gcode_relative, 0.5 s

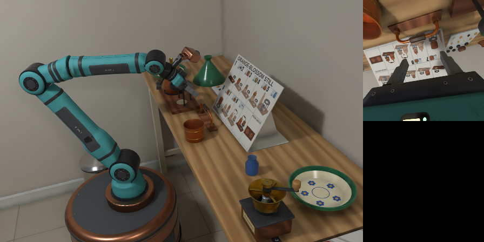R 434 -27 174, 68 10 -73, -12 99 2, 76. Camera 236 -1487 872, 8 86 -50, 99 -14 -9

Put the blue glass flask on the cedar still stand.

G91 G1 X28.8 Y-114.8 Z-22.3 A-0.2 B0.7 C-15.3 S76.3
